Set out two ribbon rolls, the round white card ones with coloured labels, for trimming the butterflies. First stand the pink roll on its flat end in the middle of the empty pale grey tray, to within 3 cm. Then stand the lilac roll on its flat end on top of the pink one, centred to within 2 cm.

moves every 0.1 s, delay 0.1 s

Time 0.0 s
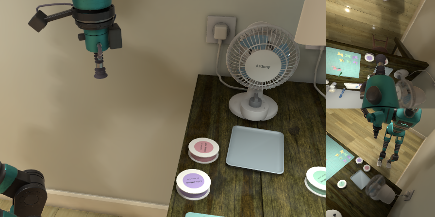C533 R471578393500600500467500594040e446521329

hold
R500502500
R500507500e501507500
R500514500e502515500
R500518500500500501500e503521499
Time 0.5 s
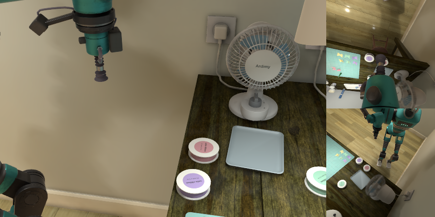C533 R471581393500600500467500594040e446522329

R500522500e503522499
R500524500e503522499
R500521500e503521499
R500517500e502519499
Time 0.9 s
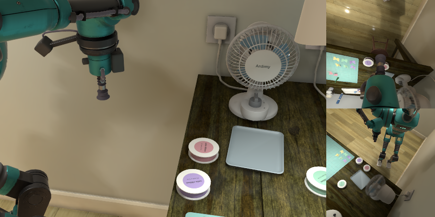C533 R471590393499600500467500594040e447532328

R500516500e501518500
R500518500e502520500
R500520500e502521499
R501521500e502521499
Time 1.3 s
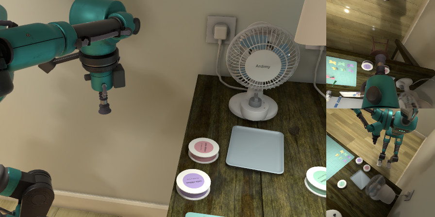C533 R471598393499600500467500594040e448541328

R500520500e502522499
R500519500e502522499
R500519500e502522499
R500519500e503523499
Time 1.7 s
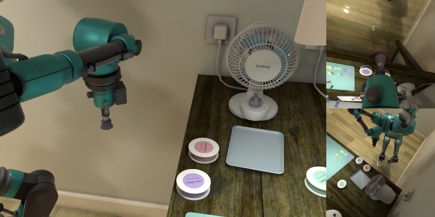C533 R471609393499600500467500594040e449553327

R500519500e503522499
R500518500e502521499
R500517500e502522499
R500515500e501522499
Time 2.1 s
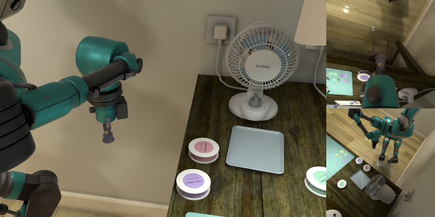C533 R471616393499600500467500594040e450560327

R500510500500500499500e500519498
hold
hold
hold
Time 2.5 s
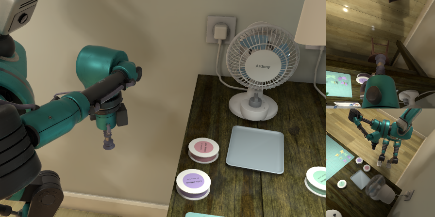C533 R471619393500600500467500594040e450568326

hold
hold
R506501501500501500500
R513501503500503500500
R524500505500505500500
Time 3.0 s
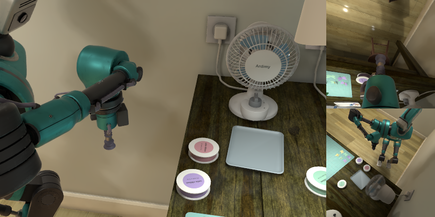C533 R472619393500600500468500595040e451567327

R533500507500507500500
R540501508500508500500
R544501509500508500500
R546500510500508500500
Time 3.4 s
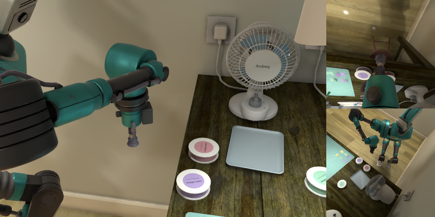C533 R485619396500600500477500597040e456561334

R546500510501508499500
R546502509501508499500
R544504508500508499500
R538504508500507499500
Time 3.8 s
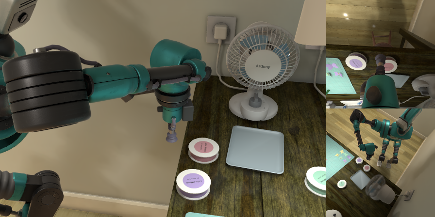C533 R506619400499600500490500599040e465558345

R530504506500506499500
R520504504
R512503503
R506501501
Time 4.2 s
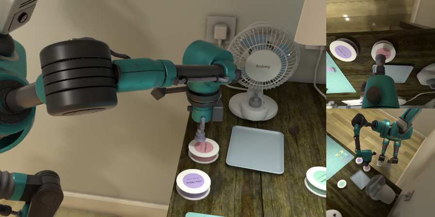C533 R519621403500600500498500600040e472559354

hold
R501500500
hold
hold
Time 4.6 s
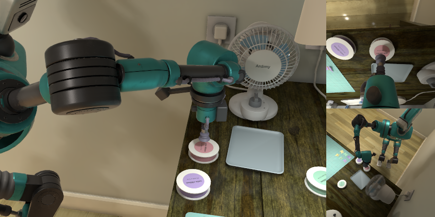C533 R521622403500600500498500600040e473559355

hold
R499505501500500500460
R499510502
R499513502
R499514501
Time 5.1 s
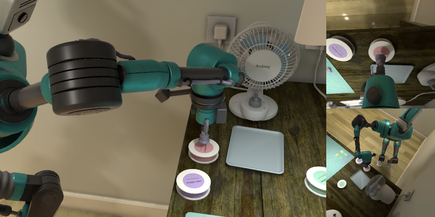C533 R521624404500600500498500600040e473560355

R499512500
R500508500
R500504500
R500503500
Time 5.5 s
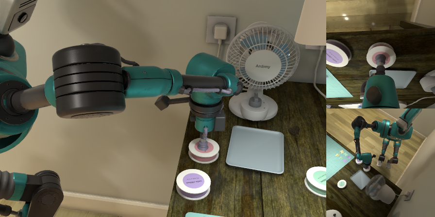C533 R521628404500600500498500600000e474561355

R500499500
R500495500
R501485500
R503479500
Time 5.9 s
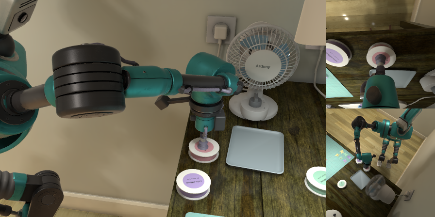C533 R521627404500600500498500600000e474561355

R506481501
R507487501
R504493500
hold
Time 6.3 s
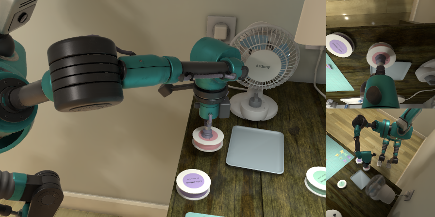C533 R523620404500600500498500600000e473559356

hold
hold
R508501501e505507502
R517501502e510513506
